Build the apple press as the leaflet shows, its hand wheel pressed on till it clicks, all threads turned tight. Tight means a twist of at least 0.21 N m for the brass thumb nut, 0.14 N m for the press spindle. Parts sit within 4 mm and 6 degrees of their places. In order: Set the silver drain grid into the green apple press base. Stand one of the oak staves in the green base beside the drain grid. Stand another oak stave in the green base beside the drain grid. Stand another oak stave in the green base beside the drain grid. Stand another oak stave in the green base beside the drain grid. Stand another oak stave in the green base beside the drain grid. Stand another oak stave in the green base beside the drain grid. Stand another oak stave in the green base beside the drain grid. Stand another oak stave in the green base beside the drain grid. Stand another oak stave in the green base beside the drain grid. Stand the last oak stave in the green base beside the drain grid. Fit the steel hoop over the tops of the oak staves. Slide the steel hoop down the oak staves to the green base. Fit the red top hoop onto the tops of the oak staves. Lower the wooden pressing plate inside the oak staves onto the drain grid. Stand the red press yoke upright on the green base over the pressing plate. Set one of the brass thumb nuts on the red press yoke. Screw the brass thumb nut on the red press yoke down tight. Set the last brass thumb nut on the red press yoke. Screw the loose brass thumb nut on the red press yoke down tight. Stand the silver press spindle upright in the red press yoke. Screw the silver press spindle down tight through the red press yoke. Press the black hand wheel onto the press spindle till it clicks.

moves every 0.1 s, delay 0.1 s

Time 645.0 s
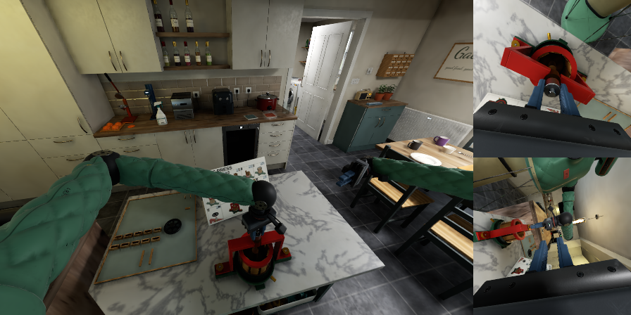C534 R602612370414500450500400500020e685564285 L519648334500600500407500462029e394579348

L498500500501558500500
L499500500501558500500e507481505
L499500500501559500500
L499500500501558500500
L499500500501558500500
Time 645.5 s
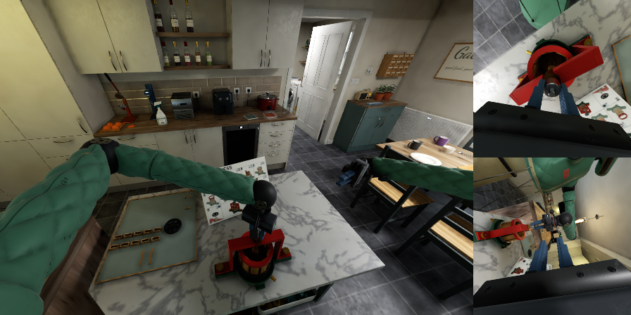C534 R602612370414500450500400500020e685564285 L518648335500600500419500559029e396569350

L499500500500554500500
L499500499500536500500
hold
L499500499500502499500
hold
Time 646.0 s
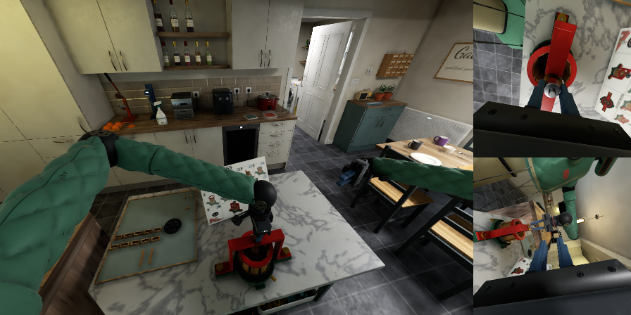C534 R602612370414500450500400500020e685564285 L518648335500600500479500598029e397564350

hold
L499500499500500500510
L499500499500500500508
hold
hold
L500498499500495500500
